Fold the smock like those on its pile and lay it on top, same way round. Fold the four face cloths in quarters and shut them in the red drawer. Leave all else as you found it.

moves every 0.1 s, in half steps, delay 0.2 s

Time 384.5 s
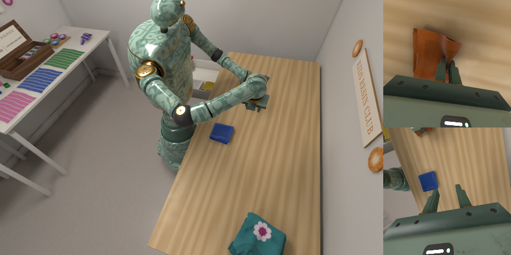C554 R561691413515594531591500458040e485658381 L579771509517598508460514410009e532719567

L501436527
L501436529
L496450533
L492462538
L489470541502498501500
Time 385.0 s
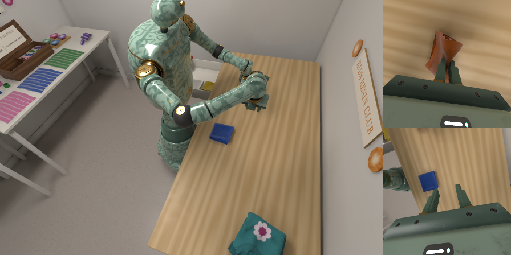C554 R561691413515594531591500458040e485658381 L580756515517598508460515410009e535716572

L489470541
L489470541500498500500
L488472543500496500500
L481482557
L476492575e470486570
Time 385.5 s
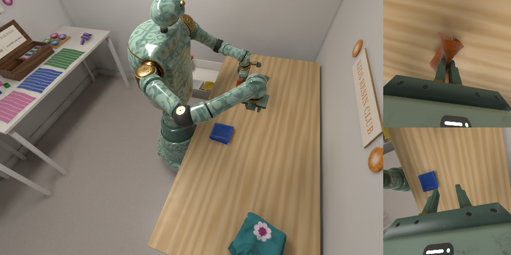C554 R561691413515594531591500458040e485658381 L578747525517598509461515409009e535711583

L474498585499498502500e458486576
L474500585e456480577
L472498584e452474575
L472498584500498500500
L474498585
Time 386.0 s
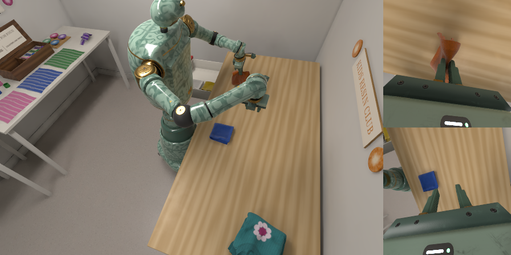C554 R561691413515594531591500458040e485658381 L571745547517598508463514408009e525705605

L474500585499498502500e445452570
L475500583e443448565
L475500583499498502500e441442559
L475498583e435452550
L474498580500498500500e424482534
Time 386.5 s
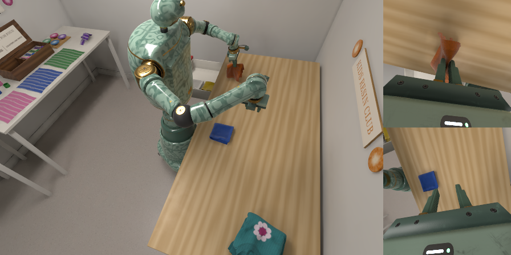C554 R561691413515594531591500458040e485658381 L565745567516598508464513408009e512695621

L474500580500498500500e414512517
L473500582e413526505
L465502574
L458504562
L455504557
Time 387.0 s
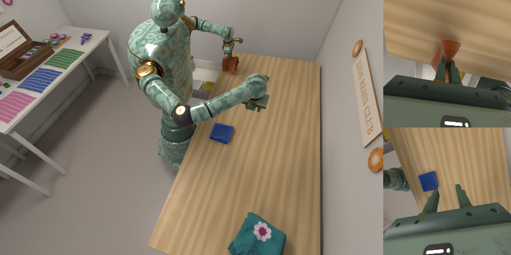C554 R561691413515594531591500458040e485658381 L558744589516599507464512407009e492692628

L454504554
L454504554
L457504553500498500500
L457504553e436514476
L455504552e441512476
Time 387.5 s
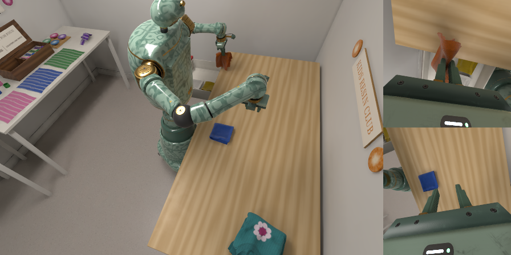C554 R561691413515594531591500458040e485658381 L547745605516598507465513407009e471697626

L454504554e445508476
L460502552e452504479
L475500533e473502486
hold
L500500500
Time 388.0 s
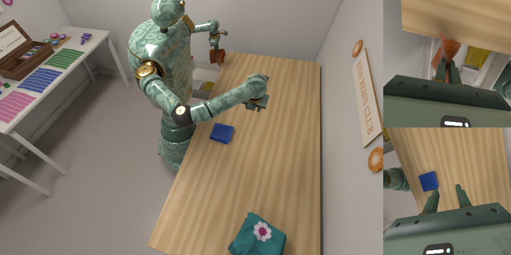C554 R561691413515594531591500458040e485658381 L535746619516598507465512407009e456699620

hold
hold
hold
hold
hold
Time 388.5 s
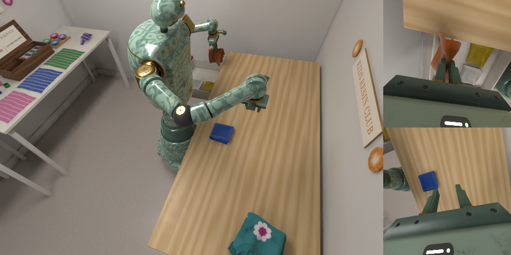C554 R561691413515594531591500458040e485658381 L534746620515599507465513407009e454700619

hold
hold
hold
hold
hold
